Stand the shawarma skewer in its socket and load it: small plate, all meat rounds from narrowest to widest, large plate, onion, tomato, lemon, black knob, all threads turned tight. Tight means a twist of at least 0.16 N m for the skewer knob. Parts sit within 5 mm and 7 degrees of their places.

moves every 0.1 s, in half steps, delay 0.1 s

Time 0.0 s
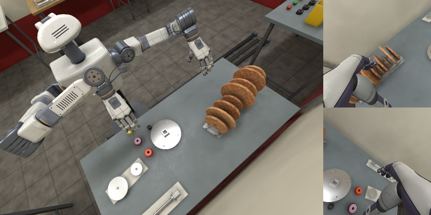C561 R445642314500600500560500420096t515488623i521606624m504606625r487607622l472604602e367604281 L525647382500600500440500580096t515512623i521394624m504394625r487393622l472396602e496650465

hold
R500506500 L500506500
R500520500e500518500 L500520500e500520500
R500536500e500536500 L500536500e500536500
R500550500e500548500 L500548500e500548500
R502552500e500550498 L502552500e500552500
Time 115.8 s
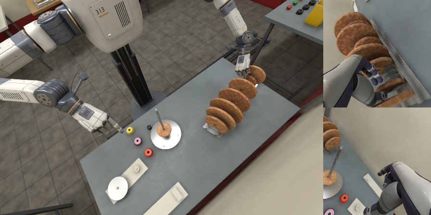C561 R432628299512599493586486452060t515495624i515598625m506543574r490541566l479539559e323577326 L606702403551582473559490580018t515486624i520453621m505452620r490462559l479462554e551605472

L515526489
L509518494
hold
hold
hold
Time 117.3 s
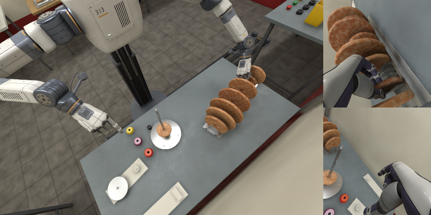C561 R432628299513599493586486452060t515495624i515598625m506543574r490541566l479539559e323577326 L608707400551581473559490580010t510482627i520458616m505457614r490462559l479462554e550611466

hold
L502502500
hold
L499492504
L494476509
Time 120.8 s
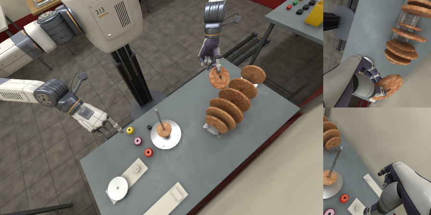C561 R432628299512599493586486452060t515495624i515598625m506543574r490541566l479539559e323577326 L539632358510542410522411460009t513480628i520455618m505457614r490462559l479462554e557579468

L395508437466552489500e504520452
L386512438464554495500
L384516437465552499500
L384520437467550503500
L386522438468548508500e492536421
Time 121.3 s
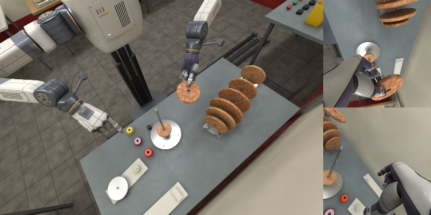C561 R432628299512599493586486452060t515495624i515598625m506543574r490541566l479539559e323577326 L509634342468514406499401485009t513480628i520455618m505456614r490462559l479462554e558587454

L386528438469548512500e487526407
L405530444477542514500e484512409
L432528451483532511500e481518425
L464518466491518506500e485522456
L487510485495508503500e491516482
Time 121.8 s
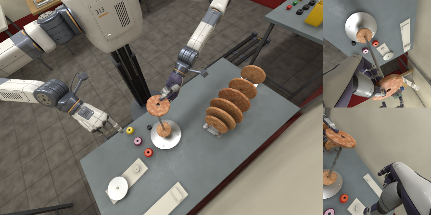C561 R432628299512599493586486452060t515495624i515598625m506543574r490541566l479539559e323576326 L481639328434490425507401507009t513480628i520455618m505456614r490462559l479462554e554593433

L498502498e499502496
hold
hold
hold
L502500500501500496500
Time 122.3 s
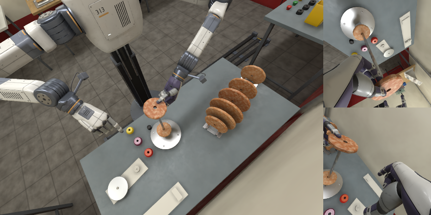C561 R432628299512599493586486452060t515495624i515598625m506543574r490541566l479539559e323577326 L479640326432487428509401509009t513480628i520455618m505456614r490462559l479462554e553595430

L502498500499500494500
L502498502500500492500
L502498502500500490500
L502498502500500490500
L500498500500500490500
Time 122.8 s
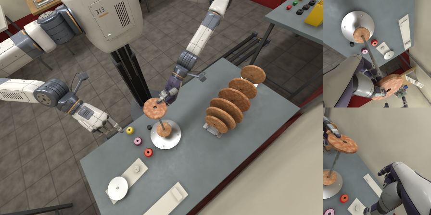C561 R432628299512599493586486452060t515495624i515598625m506543574r490541566l479539559e323577326 L480640326431491428503400509009t513480628i520455618m505456614r490462559l479462554e553591428

L500500500500500490500
L500498500500500492500
L502500502500500492500
L502500502500500490500
L502498502500500490500
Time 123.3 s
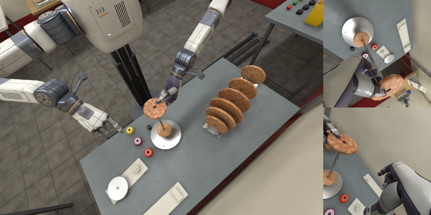C561 R432628299512599493586486452060t515495624i515598625m506543574r490541566l479539559e323577326 L480640326431497428494401510009t513480628i520455618m505456614r490462559l479462554e553589428

L502498500498500491500
L500504500e500502500
L500510500e498504498
L500510500e498504498
L500512500e498504498
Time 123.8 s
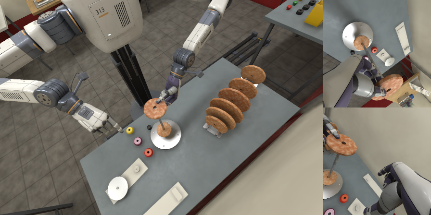C561 R432628299512599493586486452060t515495624i515598625m506543574r490541566l479539559e323577326 L480641327431501428488401510009t513480628i520455618m505456614r490462559l479462554e553590428

L500512500
L500512500
L500512500
L500512500
L500510500
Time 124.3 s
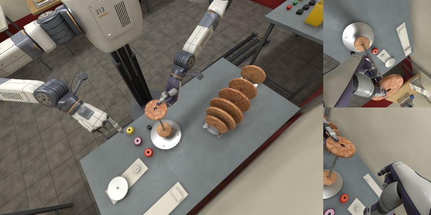C561 R432628299512599493586486452060t515495624i515598625m506543574r490541566l479539559e323576326 L480644327431501428489401510009t513480628i520455618m505456614r490462559l479462554e553592428

L500510502
L500510500
L500506500
hold
hold
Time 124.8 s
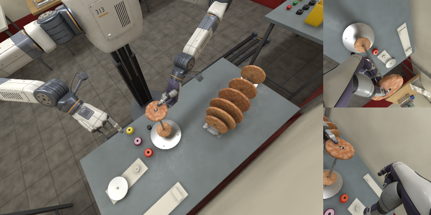C561 R432628299512599493586486452060t515495624i515598625m506543574r490541566l479539559e323576326 L480647327431501428489401510009t513480628i520455618m505456614r490462559l479462554e553593427

L500528500
L500560500
L500592500
L502610500e478558487
L502622502e473558482
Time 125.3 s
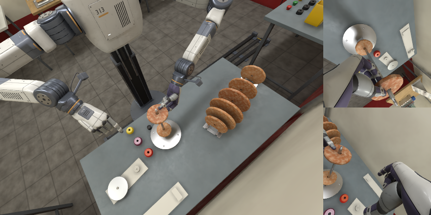C561 R432628299512599493586486452060t515495624i515598625m506543574r490541566l479539559e323576326 L480658327431500428489401510009t513480628i520455618m505456614r490462559l479462554e551600427

L502618500500498498500e470554477
L500614500e467548473
L500606502
L500582500
L502558500
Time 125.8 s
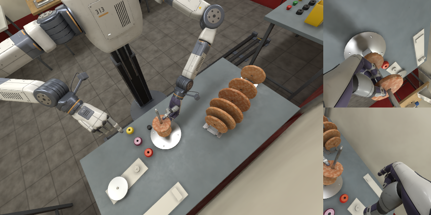C561 R432628299512599493586486452060t515495624i515598625m506543574r490541566l479539559e323576326 L480688327431501428488401510009t513480628i520455618m505456614r490462559l479462554e543613420

L500526500500500500500
hold
hold
hold
Lt500507499i500496503m498493507
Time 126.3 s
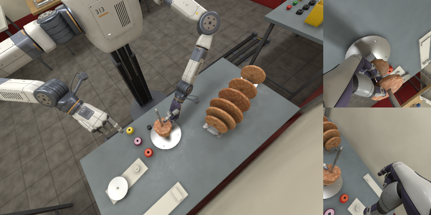C561 R432628299512599493586486452060t515495624i515598625m506543574r490541566l479539559e323576326 L480695327431501428488401510009t513480628i520455618m505456614r490462559l479462554e540616418

Lt502522497i500495504m498491508
L500500500t506524497m497489508
Lt504522496i500497502m499493505
Lt499510497i501501500m500501500
Lt496504498i501505497m501505498
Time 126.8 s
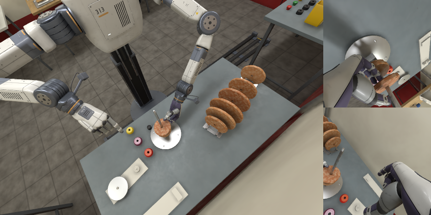C561 R432628299512599493586486452060t515495624i515598625m506543574r490541566l479539559e323576326 L480695327431501428488401510040t518503625i520449622m502446622r490462559l479462554e540616418

Lt496500500i500508495m501505497
Li499509494
Lt499499501i498509494
Li498508494
Lt500499500i499504497
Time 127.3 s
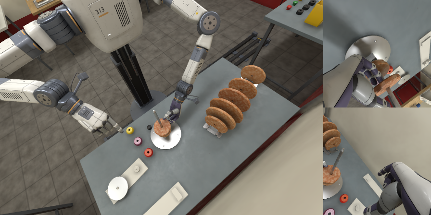C561 R432628299512599493586486452060t515495624i515598625m506543574r490541566l479539559e323576326 L480696327431501428488401510037t513506624i521456618m503451620r490462559l479462554e540616418

Li499499502
Li500494505
Li499491506
Li501488506
L504504503i502490504
